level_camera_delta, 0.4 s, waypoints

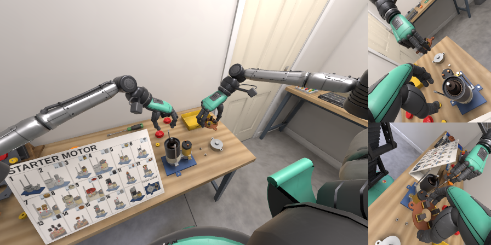R 120 368 421, 1 100 0, -92 1 -39, 67, tips 15 6 124, 24 88 125, 6 87 125, -10 43 56, -22 42 51. L -77 356 377, -1 100 0, -93 -1 -37, 41, tips 15 -18 124, 23 -74 125, 6 -75 125, -10 -40 66, -22 -39 59. Base. Camera 600, 0 66 75, 100 -1 0

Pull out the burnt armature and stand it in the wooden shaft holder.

R500500500500500500485t500510500i499495500m500496500r500500500l500500500 L527537470500496500501t500500500r500500500l500500500 B500500500
